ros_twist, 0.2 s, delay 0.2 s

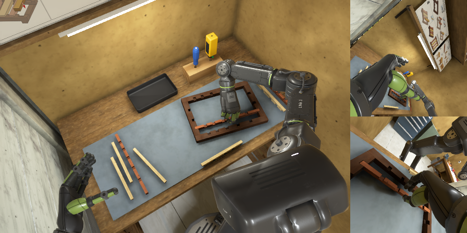R 315 -443 50, 5 14 -99, -81 59 4, 16, tips 15 32 124, 24 62 126, 6 63 126, -10 40 64, -21 39 58. L 387 107 479, -20 -98 8, -97 21 10, 96, tips 15 12 123, 21 -106 124, 4 -106 125, -13 -107 122, -28 -104 102. Base. Camera 95 140 1078, 35 -37 -86, -80 -60 -6

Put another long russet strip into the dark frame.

right_twist: {linear: {x: 0.060, y: 0.117, z: 0.075}, angular: {x: -0.13, y: -0.26, z: -0.35}}
right_gripper: {position: 0.019}
right_thumb: {thumb_x: 0.000, thumb_y: -0.009, thumb_z: 0.000}
right_index: {index_x: -0.001, index_y: 0.007, index_z: 0.000}
right_middle: {middle_x: 0.000, middle_y: 0.010, middle_z: 0.000}
right_ring: {ring_x: 0.000, ring_y: 0.000, ring_z: 0.000}
right_little: {little_x: 0.000, little_y: 0.000, little_z: 0.000}
left_twist: {linear: {x: 0.000, y: 0.000, z: 0.000}, angular: {x: 0.00, y: 0.00, z: 0.00}}
left_gripper: {position: 0.096}
left_thumb: {thumb_x: 0.000, thumb_y: 0.000, thumb_z: 0.000}
left_index: {index_x: 0.000, index_y: 0.000, index_z: 0.000}
left_middle: {middle_x: 0.000, middle_y: 0.000, middle_z: 0.000}
left_ring: {ring_x: 0.000, ring_y: 0.000, ring_z: 0.000}
left_little: {little_x: 0.000, little_y: 0.000, little_z: 0.000}
cmd_vel: {linear: {x: 0.000, y: 0.000}, angular: {z: 0.00}}
